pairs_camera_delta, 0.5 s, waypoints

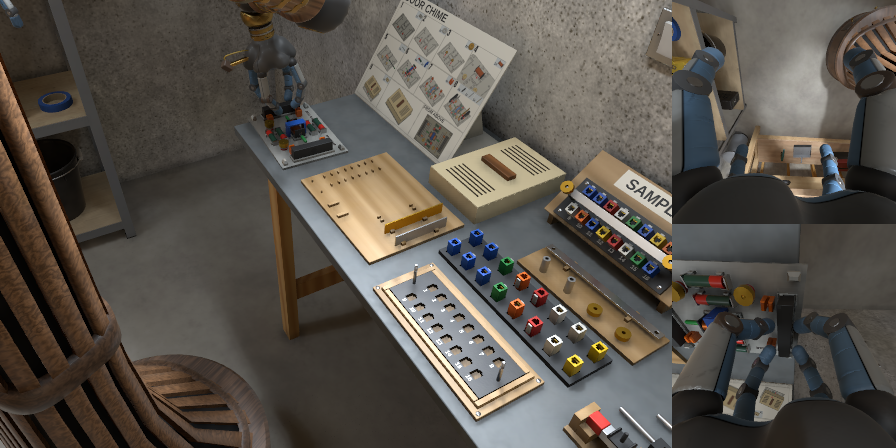R -139 -318 1488, 20 75 63, 32 -66 69, 44, tips 0 -31 179, 32 0 179, 0 32 178, -32 0 179. L -838 -480 1318, 0 75 66, 98 14 -16, 195, tips 0 110 179, 110 0 179, 0 -110 179, -110 0 179. Base. Camera 788, 0 -75 -66

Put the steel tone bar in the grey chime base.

R: position x=-1 y=-35 z=-31 grip=+1 thumb thumb_x=+0 thumb_y=+0 thumb_z=+0 index index_x=+0 index_y=+0 index_z=+0 middle middle_x=+0 middle_y=+0 middle_z=+0 ring ring_x=+0 ring_y=-1 ring_z=-1 | L: position x=+0 y=+0 z=+0 rotation rx=+0.1 ry=+0.0 rz=+0.1
